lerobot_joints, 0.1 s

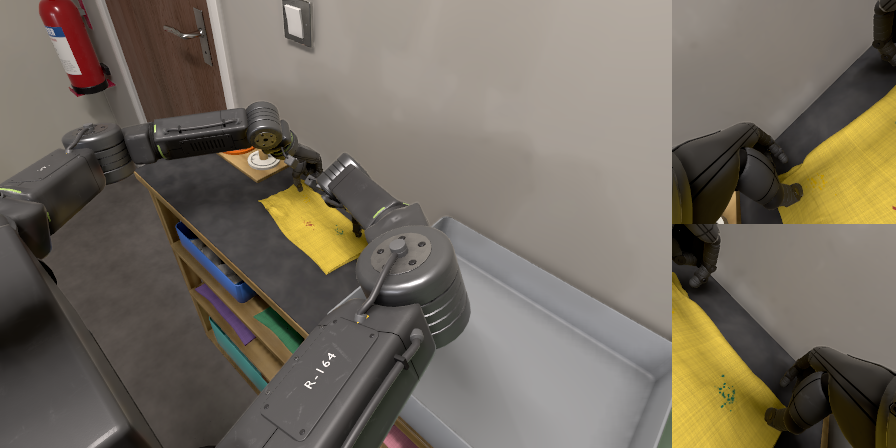R joints 99 -1 -114 67 -108 58 -105, 620 80 833, -3 -1 -100, 100 7 -3, 18, tips 13 18 104, 13 61 105, 5 36 62, -8 34 56, -17 33 50. L joints 72 50 -72 86 59 -64 35, 633 272 833, -3 0 -100, -100 5 3, 18, tips 13 -18 104, 13 -61 105, 5 -37 62, -8 -34 55, -18 -33 50. Torso joints 601. Base. Camera 154 -286 1402, 52 50 -69, 71 -71 1
{"right_j1.pos": 98.6, "right_j2.pos": -1.2, "right_j3.pos": -113.5, "right_j4.pos": 66.5, "right_j5.pos": -107.9, "right_j6.pos": 58.0, "right_j7.pos": -105.2, "right_grip.pos": 23, "right_thumb_x.pos": 13.0, "right_thumb_y.pos": 17.9, "right_thumb_z.pos": 104.4, "right_index_x.pos": 13.1, "right_index_y.pos": 61.0, "right_index_z.pos": 104.8, "right_middle_x.pos": 5.4, "right_middle_y.pos": 36.4, "right_middle_z.pos": 62.3, "right_ring_x.pos": -8.1, "right_ring_y.pos": 33.7, "right_ring_z.pos": 55.6, "right_little_x.pos": -17.5, "right_little_y.pos": 33.3, "right_little_z.pos": 49.8, "left_j1.pos": 72.1, "left_j2.pos": 49.8, "left_j3.pos": -71.5, "left_j4.pos": 85.9, "left_j5.pos": 58.9, "left_j6.pos": -63.8, "left_j7.pos": 34.9, "left_grip.pos": 22, "left_thumb_x.pos": 12.8, "left_thumb_y.pos": -18.4, "left_thumb_z.pos": 104.4, "left_index_x.pos": 12.8, "left_index_y.pos": -60.6, "left_index_z.pos": 105.1, "left_middle_x.pos": 5.3, "left_middle_y.pos": -36.7, "left_middle_z.pos": 62.2, "left_ring_x.pos": -8.0, "left_ring_y.pos": -33.7, "left_ring_z.pos": 55.4, "left_little_x.pos": -18.0, "left_little_y.pos": -32.6, "left_little_z.pos": 49.9, "t1.pos": 601.2, "forward.pos": 0.0, "left.pos": 0.0, "turn_left.pos": 0.0}

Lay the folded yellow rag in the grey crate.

{"right_j1.pos": 95.6, "right_j2.pos": -0.9, "right_j3.pos": -111.8, "right_j4.pos": 66.0, "right_j5.pos": -111.3, "right_j6.pos": 58.5, "right_j7.pos": -105.0, "right_grip.pos": 23, "right_thumb_x.pos": 13.0, "right_thumb_y.pos": 16.9, "right_thumb_z.pos": 104.4, "right_index_x.pos": 13.1, "right_index_y.pos": 61.0, "right_index_z.pos": 105.8, "right_middle_x.pos": 5.4, "right_middle_y.pos": 35.8, "right_middle_z.pos": 62.6, "right_ring_x.pos": -8.2, "right_ring_y.pos": 33.7, "right_ring_z.pos": 55.6, "right_little_x.pos": -17.3, "right_little_y.pos": 33.3, "right_little_z.pos": 50.0, "left_j1.pos": 70.8, "left_j2.pos": 49.0, "left_j3.pos": -72.0, "left_j4.pos": 84.3, "left_j5.pos": 57.9, "left_j6.pos": -61.8, "left_j7.pos": 34.9, "left_grip.pos": 23, "left_thumb_x.pos": 12.7, "left_thumb_y.pos": -17.7, "left_thumb_z.pos": 104.7, "left_index_x.pos": 12.7, "left_index_y.pos": -61.2, "left_index_z.pos": 105.1, "left_middle_x.pos": 5.3, "left_middle_y.pos": -36.7, "left_middle_z.pos": 62.4, "left_ring_x.pos": -8.1, "left_ring_y.pos": -33.7, "left_ring_z.pos": 55.5, "left_little_x.pos": -17.9, "left_little_y.pos": -32.6, "left_little_z.pos": 50.0, "t1.pos": 600.8, "forward.pos": 0.1, "left.pos": 0.0, "turn_left.pos": 0.0}
